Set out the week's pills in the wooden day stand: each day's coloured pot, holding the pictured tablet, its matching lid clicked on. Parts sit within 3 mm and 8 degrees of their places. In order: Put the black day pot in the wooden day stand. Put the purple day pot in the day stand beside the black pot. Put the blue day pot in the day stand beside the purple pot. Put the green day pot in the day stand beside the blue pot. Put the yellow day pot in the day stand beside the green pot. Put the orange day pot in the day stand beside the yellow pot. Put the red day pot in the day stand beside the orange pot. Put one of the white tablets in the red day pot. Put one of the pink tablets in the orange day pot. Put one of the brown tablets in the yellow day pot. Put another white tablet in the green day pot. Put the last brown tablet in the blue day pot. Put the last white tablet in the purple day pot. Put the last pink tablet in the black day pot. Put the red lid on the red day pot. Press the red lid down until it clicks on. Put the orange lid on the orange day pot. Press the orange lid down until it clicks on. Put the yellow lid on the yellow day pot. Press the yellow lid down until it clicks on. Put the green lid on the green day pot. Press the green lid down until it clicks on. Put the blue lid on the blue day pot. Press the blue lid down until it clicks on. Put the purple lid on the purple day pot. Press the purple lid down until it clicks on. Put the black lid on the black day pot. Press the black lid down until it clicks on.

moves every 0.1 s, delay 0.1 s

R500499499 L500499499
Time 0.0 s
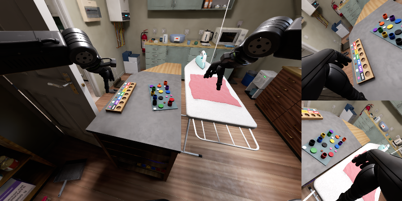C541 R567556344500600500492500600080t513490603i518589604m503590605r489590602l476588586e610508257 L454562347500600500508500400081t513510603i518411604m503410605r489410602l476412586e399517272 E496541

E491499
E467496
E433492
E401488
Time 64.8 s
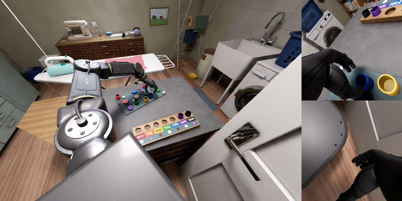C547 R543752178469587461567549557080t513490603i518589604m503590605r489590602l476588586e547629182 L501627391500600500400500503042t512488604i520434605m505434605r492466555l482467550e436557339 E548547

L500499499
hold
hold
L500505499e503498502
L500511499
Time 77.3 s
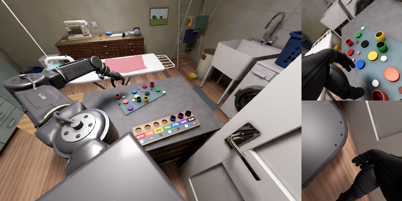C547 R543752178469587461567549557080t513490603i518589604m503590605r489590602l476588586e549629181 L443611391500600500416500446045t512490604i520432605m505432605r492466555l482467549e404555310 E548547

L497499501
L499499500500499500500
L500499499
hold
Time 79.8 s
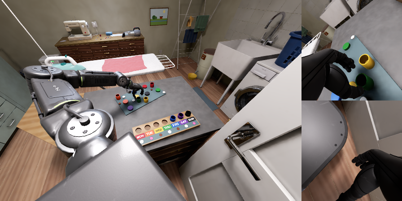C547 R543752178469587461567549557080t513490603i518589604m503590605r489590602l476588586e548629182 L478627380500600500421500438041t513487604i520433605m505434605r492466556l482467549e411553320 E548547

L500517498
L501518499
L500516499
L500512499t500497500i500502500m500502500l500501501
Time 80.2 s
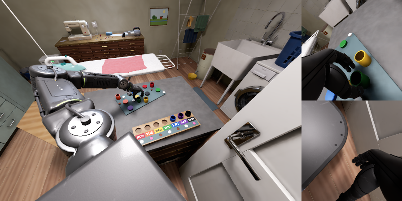C547 R543752178469587461567549557080t513490603i518589604m503590605r489590602l476588586e548629182 L478634380500600500421500438041t513487604i520433605m505434605r492466556l482467549e412553322 E548547

L500507499t500495500i500508500m500508500
Lt500495500i500510500m500505500
Lt500496500i500504500m500505500
Lt500496500i500504500m500504500
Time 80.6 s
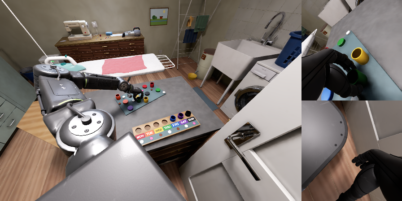C547 R543752178469587461567549557080t513490603i518589604m503590605r489590602l476588586e548629182 L478636380500600500421500438031t513483604i520441605m505440605r492466556l482468550e413554323 E548547

Li500501500m500502500r500500499l501500499
Lt501492499i500504500m500503499r500500497l501500498
Lt501487497i499505499m500505498
Ll501500498
L501497499t501486497i499508498m500508498r500500498l501500498
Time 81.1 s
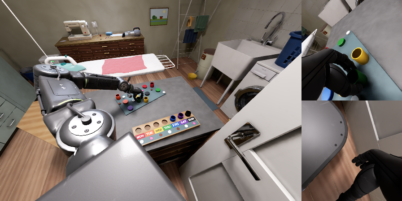C547 R543752178469587461567549557080t513490603i518589604m503590605r489590602l476588586e548629182 L478636380500600500421500438028t513481604i520441605m505440605r492466553l483468548e413554323 E548547

L501492499500501500500t501486497r500500498
L504484496500504500500i499509498r500500498l500500498
L508476490500508501500t501485496r500500498l500500498
L516471482500513500500m499508497r500500498
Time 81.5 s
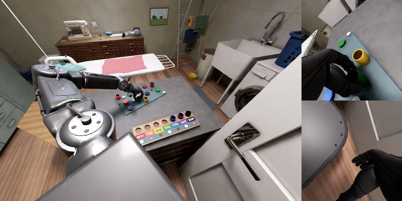C547 R543752178469587461567549557080t513490603i518589604m503590605r489590602l476588586e548629181 L479632380500600500420500440027t513482604i520442605m506441605r492466551l483467546e412553321 E548547

L524472473500517500500t501484496r500500498l500499498e495501494
L530478466500520500500t501482496i499509498m500509497r500499498e498503498
L534485463500523500500t501482495m500509497
L534492463500524500500r500499499l500499499
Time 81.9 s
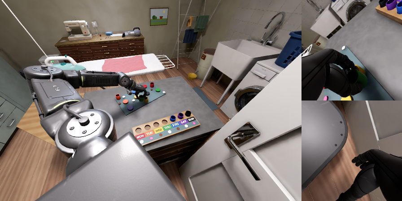C547 R543752178469587461566549557080t513490603i518589604m503590605r489590602l476588586e548629181 L487624371500600500409500458027t513482604i520442605m505441605r492466549l482467544e411553320 E548547

L533496464500524500500r500499499
L533498464500523500500
L532499464499523500500
L533499463499523500500
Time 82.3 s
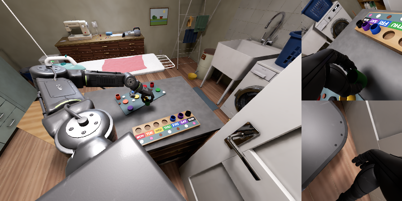C547 R543752178469587461567549557080t513490603i518589604m503590605r489590602l476588586e548629181 L498622358499600501401500486027t513481604i520442605m505441605r492465548l482466543e415554324 E548547

L533500463499524499500r499499499l500499499
L534500462500523499500
L535499461500523500500
L535499461500521500500
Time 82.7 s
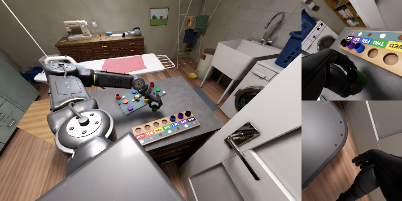C547 R543752178469587461567549557080t513490603i518589604m503590605r489590602l476588586e548629181 L510623346500600500401500514027t513481604i520442605m505441605r491464547l482465542e422555331 E548547

L532499464500518500500
L526499470500513500500
L519499478499509500500
L511499486
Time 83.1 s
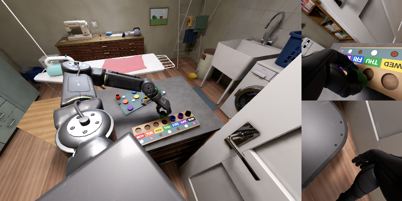C547 R543752178469587461566549557080t513490603i518589604m503590605r489590602l476588586e548629181 L521622333499600500406499535027t513481604i520442605m505441605r491464547l482465542e430557336 E548547

L505499493500502499500
L502499497500501499500
hold
L500500499
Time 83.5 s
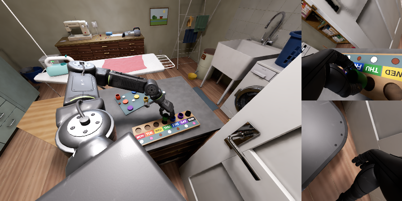C547 R543752178469587461567549557080t513490603i518589604m503590605r489590602l476588586e548629181 L523622332500600500407500537027t513481604i520442605m505441605r491464547l482465542e431557337 E548547

hold
L499501499
L499506498
L499512497
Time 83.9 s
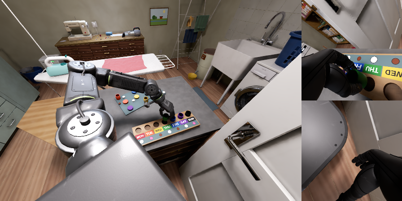C547 R543752178469587461567549557080t513490603i518589604m503590605r489590602l476588586e548629181 L523623332500600500407500537027t513481604i520442605m505441605r491464547l482465542e431557337 E548547

L499517498
L499519499e506501503
L499519499
L500517499
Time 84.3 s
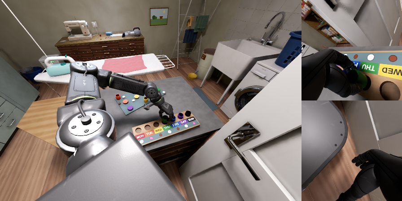C547 R543752178469587461567549557080t513490603i518589604m503590605r489590602l476588586e547629182 L522630332500600500407500537027t513481604i520442605m505441605r491464547l482465542e433558338 E548547

L500514498
L500511499
L500506499
hold
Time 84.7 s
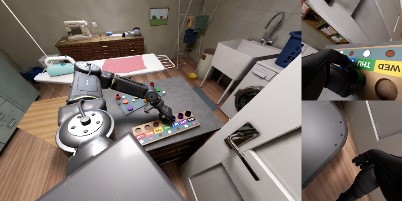C547 R543752178469587461567549557080t513490603i518589604m503590605r489590602l476588586e547629182 L522634331500600500407500537027t513481604i520442605m505441605r491464547l482465542e435559339 E548547

hold
Lt501486497i499507498m500507498
L500499499t500495499i500502499m500502499
Lt500501500i500499500m500499500
L499497499
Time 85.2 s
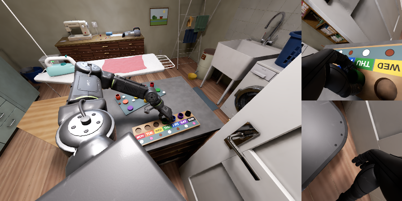C547 R543752178469587461567549557080t513490603i518589604m503590605r489590602l476588586e547629182 L522634331500600500407500537030t512483604i520441605m505440605r491464547l482465542e435559339 E548547

L499493499t500501500i500499500m500499500
L499489500t500501500i500498500m500499500
L497486504t500504500i500495500m500495500
L494485510500499500500t500506500i500493500m500494500r500500501l500501501
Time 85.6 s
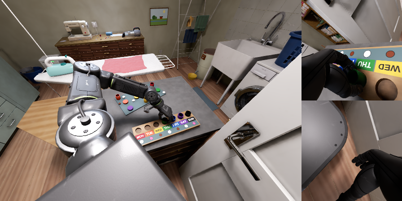C547 R543752178469587461567549557080t513490603i518589604m503590605r489590602l476588586e547629182 L522631332500600500407500537034t512485604i520439605m505438605r491464547l482465542e433559338 E548547

L487487521500497500500t500503500r500502505l500502504
L479490532500495500500r500501504l501503504
L471494544500493501500r500502504l501501505
L466496551501491501500r500501504
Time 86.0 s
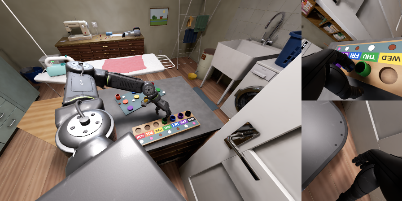C547 R543752178469587461567549557080t513490603i518589604m503590605r489590602l476588586e547629182 L516628342500600500405500532042t512488604i520433605m505433605r491466551l482467547e428557335 E548547

L464498556501490500500r500500504
L463499557501490500500r500500502l500500502
L463499557500490500500r500500501
L464499555500491501500r500500501
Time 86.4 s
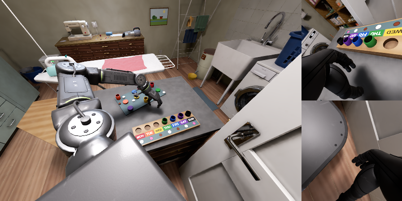C547 R543752178469587461567549557080t513490603i518589604m503590605r489590602l476588586e547629182 L503627362500600499402500521042t512488604i520433605m505433605r491466555l482467550e424556332 E548547

L468499549501492501500
L474499541501494500500
L481499530501496500500
L488499519501497500500
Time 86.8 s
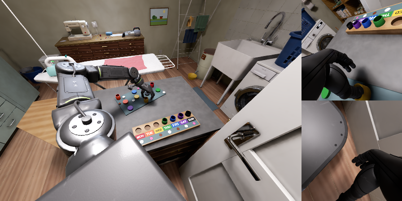C547 R543752178469587461567549557080t513490603i518589604m503590605r489590602l476588586e547629182 L493627377501600499401501513042t512488604i520433605m505433605r491466556l482467550e425556333 E548547

L494499509
hold
L499499500
hold
hold
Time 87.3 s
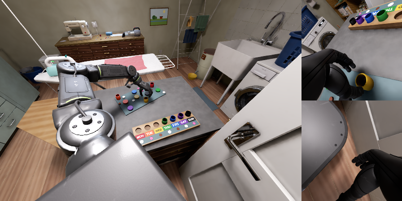C547 R543752178469587461567549557080t513490603i518589604m503590605r489590602l476588586e547629182 L492627380500600500401500512042t512488604i520433605m505433605r491466556l482467550e425556333 E548547

hold
L500506499
L501512499
L501517499
L500518499
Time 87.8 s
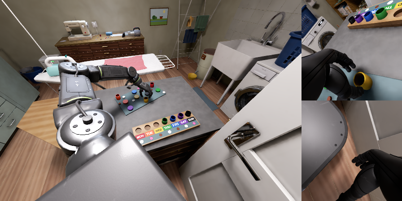C547 R543752178469587461567549557080t513490603i518589604m503590605r489590602l476588586e547629182 L492631380500600500401500512042t512488604i520433605m505433605r491466556l482467550e426557334 E548547

L499516499
L500512499t500497500i500503500m500503500
L500507498t500495500i500505500m500505500
Li500505500m500505500
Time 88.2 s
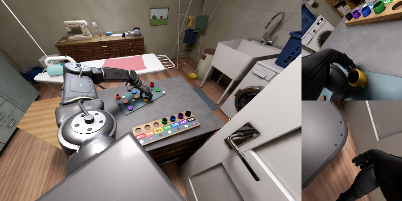C547 R543752178469587461567549557080t513490603i518589604m503590605r489590602l476588586e547629182 L492636380500600500401500512037t512486604i520436605m505436605r491466556l482467550e428558335 E548547

L500500499t500496500i500505500m500505500
Lt500496500i500505500m500505500
Lt500496500i500505500m500505500
Li499501499m500501499
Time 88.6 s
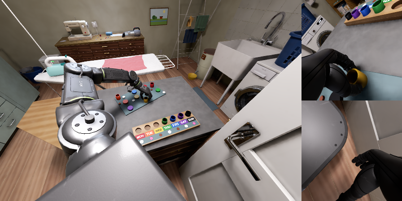C547 R543752178469587461567549557080t513490603i518589604m503590605r489590602l476588586e547629182 L492636380500600500401500512030t512483605i520441606m505441606r491466556l482467550e428558335 E548547

Lt501489498i499504499m500504498r500500498l500500498
Lt502482495i499507498m500507497l501500498
L500497499r500500497
L500493498500501501500t501482495i499510498m500510497l501499498
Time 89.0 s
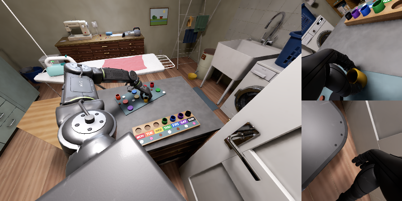C547 R543752178469587461567549557080t513490603i518589604m503590605r489590602l476588586e547629182 L492636380500600500401500512027t513480604i520441605m505440605r491466554l482467548e428558335 E548547

L501486495500503501500t501483496r500500498
L503478490500506500500r500500498l500500498
L506473480500510500500r500500498l500500498
L510472468500515500500
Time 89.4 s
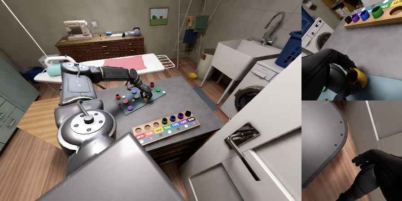C547 R543752178469587461567549557080t513490603i518589604m503590605r489590602l476588586e547629182 L493630377500600500402500518027t512481604i520442605m505441605r492466551l482467546e426557333 E548547

L513476459500518500500r500500498l500500498
L515483453499520500500
L516490451499521500500
L516495451499522500500r500499498l500499499
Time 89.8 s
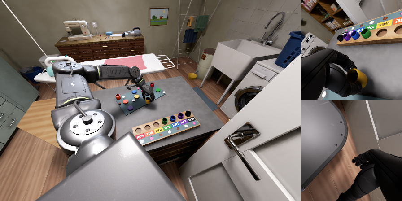C547 R543752178469587461567549557080t513490603i518589604m503590605r489590602l476588586e547629182 L497623363499600500408499540027t512481604i520442605m505441605r492466549l482467544e423555331 E548547

L516498451499522500500
L516499450499522500500
L517500449499522499500
L517500448500521499500
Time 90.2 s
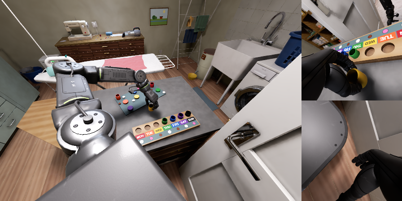C547 R543752178469587461567549557080t513490603i518589604m503590605r489590602l476588586e547629182 L503623346500600500422500562027t512481604i520442605m505441605r492466548l482466543e424555332 E548547

L516499451500519500500
L514499456499515500500
L511499465499511500500
L508499476499507500500
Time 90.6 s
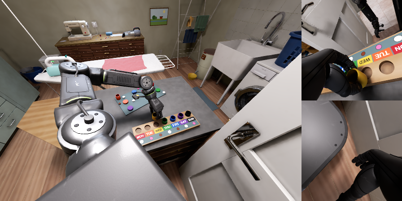C547 R543752178469587461567549557080t513490603i518589604m503590605r489590602l476588586e547629182 L508623331500600500435500576027t512481604i520442605m505441605r492466548l482466543e427557334 E548547

L505499485
hold
hold
hold
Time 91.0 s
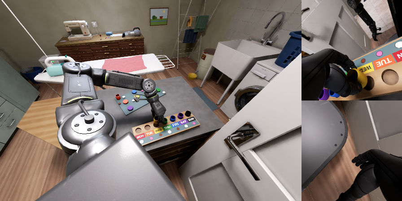C547 R543752178469587461567549557080t513490603i518589604m503590605r489590602l476588586e547629182 L509623327500600500438500578027t512481604i520442605m505441605r492466548l482466543e428557335 E548547

hold
L499506498
L499513498
L499518498
L500520499
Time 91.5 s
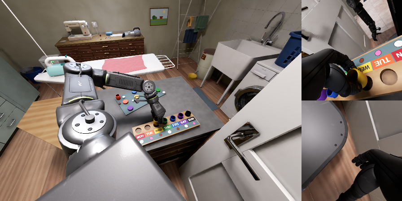C547 R543752178469587461567549557080t513490603i518589604m503590605r489590602l476588586e547629182 L509627327500600500438500578027t512481604i520442605m505441605r492466548l482466543e429558335 E548547

L500519499
L500517499
L500514499
L500510499
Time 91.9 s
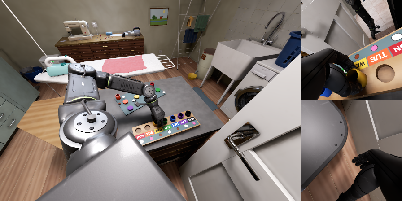C547 R543752178469587461567549557080t513490603i518589604m503590605r489590602l476588586e547629182 L509633327500600499438500578027t512481604i520442605m505441605r492466548l482466543e430560336 E548547

L500506499
hold
hold
hold
Lt501491498i499504499m500504499r500499500
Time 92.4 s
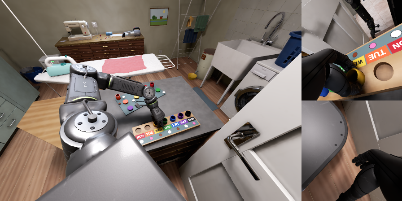C547 R543752178469587461567549557080t513490603i518589604m503590605r489590602l476588586e547629182 L509635327500600500438500578028t512482604i520442605m505441605r492465548l482466543e431560337 E548547

L500499499t501500500i500500501m500501500r500500499
Lt500501500i500499500m500499500r500501500
L500497499r500501500
L500494499t499500500i500499500m500499500
L499489500t500501500i500498500m500499500
